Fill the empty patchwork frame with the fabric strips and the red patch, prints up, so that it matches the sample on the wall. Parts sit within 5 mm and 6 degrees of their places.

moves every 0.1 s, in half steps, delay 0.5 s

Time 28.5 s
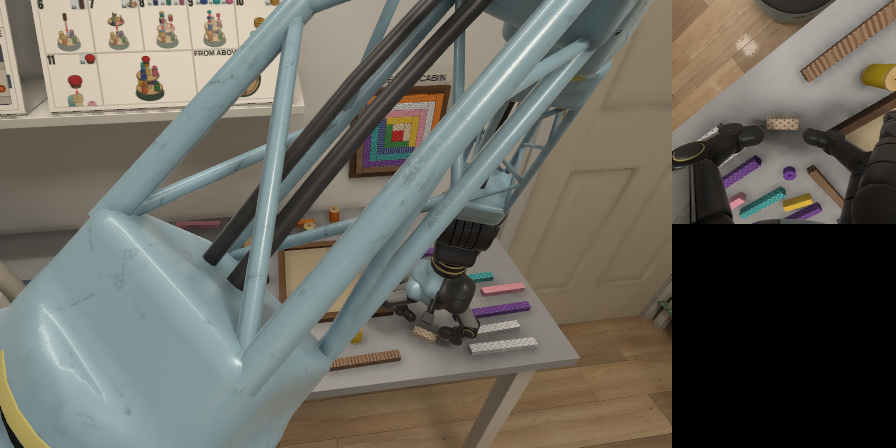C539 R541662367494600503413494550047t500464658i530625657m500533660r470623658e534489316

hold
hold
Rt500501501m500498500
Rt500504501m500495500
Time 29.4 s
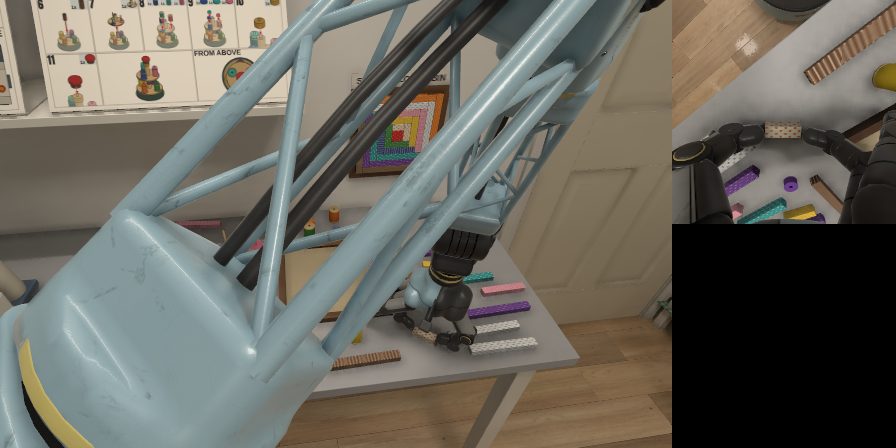C539 R541666367494600503413494550042t500466658i530625657m500530660r470623658e535492318

Rt500504499i500493506r500497503
Ri500494505m500494498r500497502
Rt500505499i500493505r500496503
Ri500493505m500492497r500495504
R498498500t500506498i500492505r500492506
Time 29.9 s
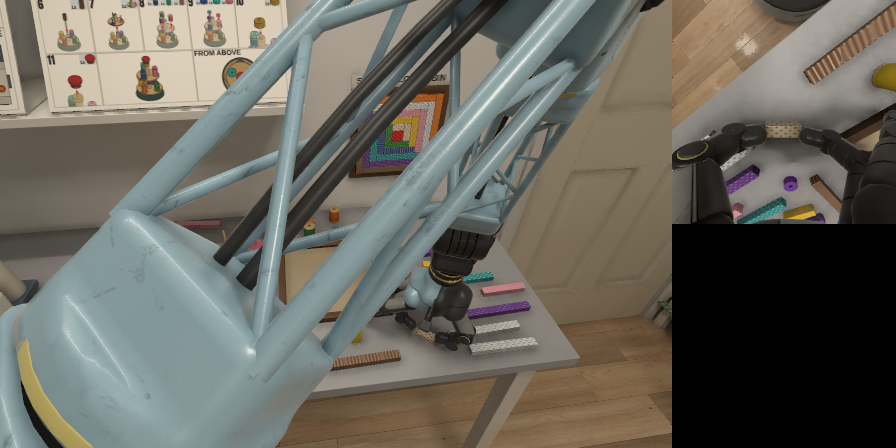C539 R541666367494600503413494550039t500467658i530623659m500529660r470620661e535491318

R498482502t500505498i500492505r500492506
R494462508500502502500t500504499i500492505m500494498
R477444523500512502500i500492505m500495498r500498501
R460438542500526500500t500503499i500495503r500502498
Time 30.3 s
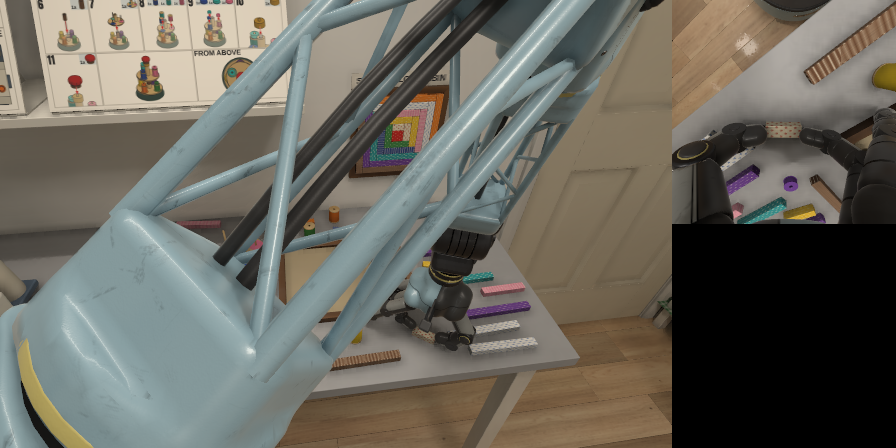C539 R541666367495600503413494550039t500467658i530614666m500529660r470616664e535491318

R436450565500538500500i500500499m500496499
R424468578500548500500i500504497r500501499
R421482582498552500500t500502499i500507496m500497499r500499500
R419490582498550498500i500507496r500499500
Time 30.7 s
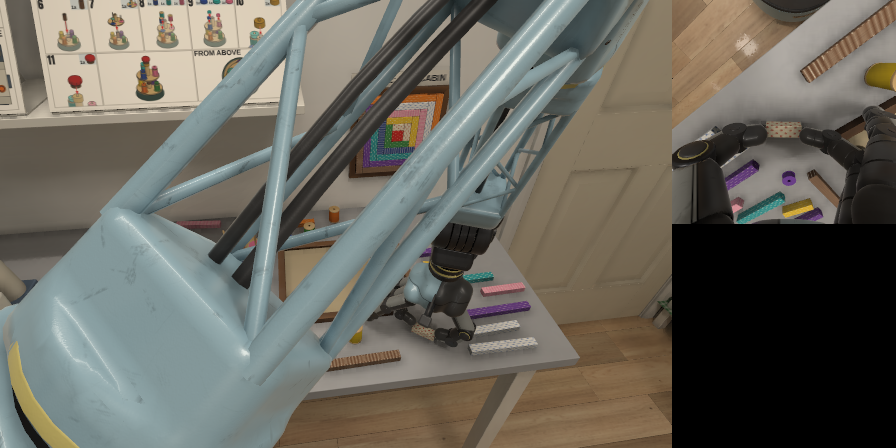C539 R540660369494600503414493551039t500467658i530605671m500529660r470609670e532486315

R420498580500550498500i500506497r500502499
R420506580500548500500i500504497r500504498
R426516578500546500500i500503498r500503498
R430524572500544498500r500502498
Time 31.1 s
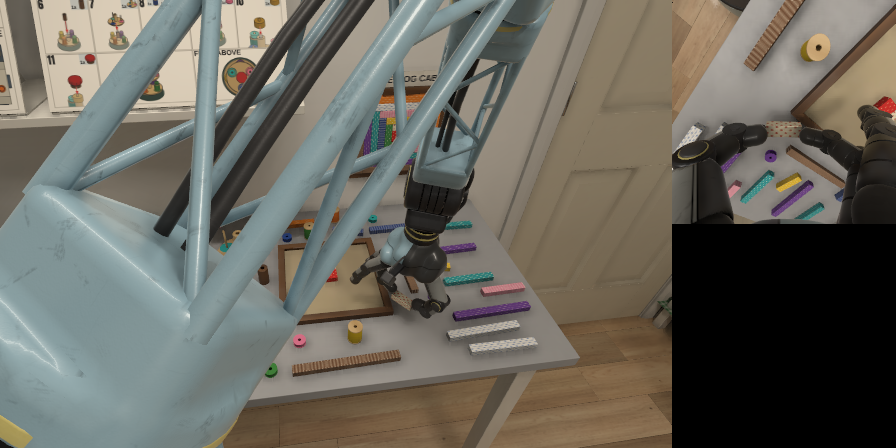C539 R526651383495600504434493575039t500467658i530605671m500529661r470610668e516481326

R447532551502532498500i500502499
R470536528502516500500r500502499
R493526510502506500500i500501499
R500510502
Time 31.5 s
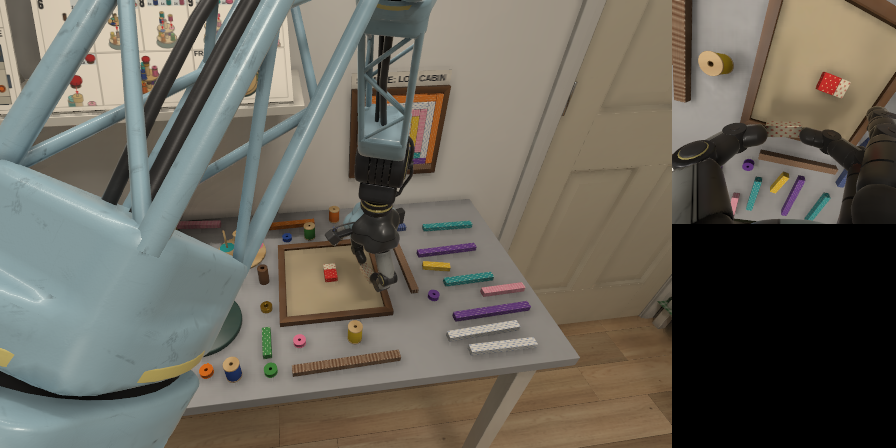C539 R509651400497600505466495594039t500467658i530612667m500529661r470612667e498484340

hold
Rr500501499
hold
R500500498500500500500
